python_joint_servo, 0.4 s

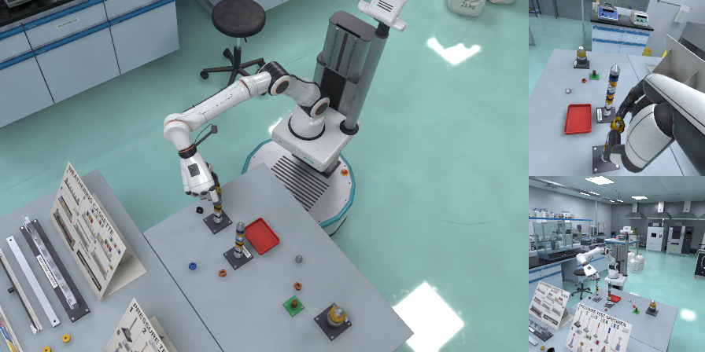R joints 16 36 60 10 105 -93, 687 5 232, -30 27 -92, 67 74 0, 12, tips 24 42 154, 25 87 156, 9 64 89, -15 61 80, -31 59 72. Torso joints 374. Base. Camera 1403 615 1805, -47 -28 -84, -61 79 8
arm.servo_j([0.274, 0.625, 1.052, 0.176, 1.829, -1.617])
arm.gripper.move(0.012)
arm.move_thumb(0.024, 0.042, 0.154)
arm.move_index(0.025, 0.087, 0.156)
arm.move_middle(0.009, 0.064, 0.089)
arm.move_ring(-0.015, 0.061, 0.080)
arm.move_little(-0.031, 0.059, 0.072)
torso.move(0.374)
base.move(0.000, 0.000, 0.000)

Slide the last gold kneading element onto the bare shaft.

arm.servo_j([0.274, 0.629, 1.123, 0.215, 1.751, -1.635])
arm.gripper.move(0.014)
arm.move_thumb(0.024, 0.041, 0.154)
arm.move_index(0.025, 0.089, 0.156)
arm.move_ring(-0.015, 0.061, 0.079)
